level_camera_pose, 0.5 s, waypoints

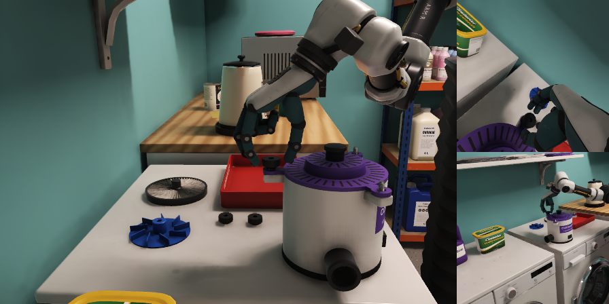R 62 182 592, 0 100 -2, -100 0 -2, 38, tips 15 20 124, 24 73 125, 6 73 125, -10 40 66, -21 39 59. Base. Camera 354, -1 28 96, 100 3 0
R515545398500600498400500498038t500500500i500500500m500500500r500500500l500500500 B500500500

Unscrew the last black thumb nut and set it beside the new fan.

R516546398500600500437500578023t500506500i500492500m500490500l500501499
